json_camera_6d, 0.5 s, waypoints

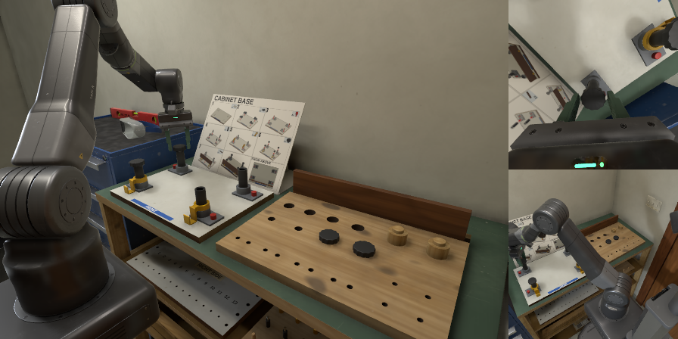R -265 -83 1100, 4 92 38, -96 14 -23, 52. Base. Camera 443, -4 -93 -37
{"arm": {"position": [-0.265, -0.083, 1.100], "rotation": [0.267, 0.355, -0.896, -0.963, 0.136, -0.233], "gripper": 0.052}, "base": [0.000, 0.000, 0.000]}

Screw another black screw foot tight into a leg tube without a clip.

{"arm": {"position": [-0.265, -0.083, 1.099], "rotation": [0.624, 0.272, -0.732, -0.781, 0.263, -0.567], "gripper": 0.052}, "base": [0.000, 0.000, 0.000]}
